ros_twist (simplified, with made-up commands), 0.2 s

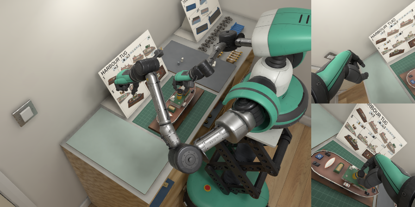R 388 66 151, 2 0 -100, 100 2 2, 16, tips 16 24 124, 15 66 125, 7 44 64, -10 42 57, -22 41 52. L 473 354 365, -1 -1 -100, -100 0 1, 9, tips 15 -30 124, 15 -64 125, 6 -43 74, -10 -40 66, -22 -39 59. Base. Camera -7 900 1155, 35 -53 -77, -84 -55 0

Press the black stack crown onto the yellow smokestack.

right_twist: {linear: {x: -0.002, y: -0.003, z: 0.014}, angular: {x: 0.00, y: 0.00, z: 0.00}}
right_gripper: {position: 0.019}
right_thumb: {thumb_x: 0.000, thumb_y: 0.000, thumb_z: 0.000}
right_index: {index_x: 0.000, index_y: 0.012, index_z: 0.000}
right_middle: {middle_x: 0.000, middle_y: 0.000, middle_z: 0.000}
right_ring: {ring_x: 0.000, ring_y: 0.000, ring_z: 0.000}
right_little: {little_x: 0.000, little_y: 0.000, little_z: 0.000}
left_twist: {linear: {x: 0.000, y: 0.000, z: 0.000}, angular: {x: 0.00, y: 0.00, z: 0.00}}
left_gripper: {position: 0.009}
left_thumb: {thumb_x: 0.000, thumb_y: 0.000, thumb_z: 0.000}
left_index: {index_x: 0.000, index_y: 0.000, index_z: 0.000}
left_middle: {middle_x: 0.000, middle_y: 0.000, middle_z: 0.000}
left_ring: {ring_x: 0.000, ring_y: 0.000, ring_z: 0.000}
left_little: {little_x: 0.000, little_y: 0.000, little_z: 0.000}
cmd_vel: {linear: {x: 0.000, y: 0.000}, angular: {z: 0.00}}
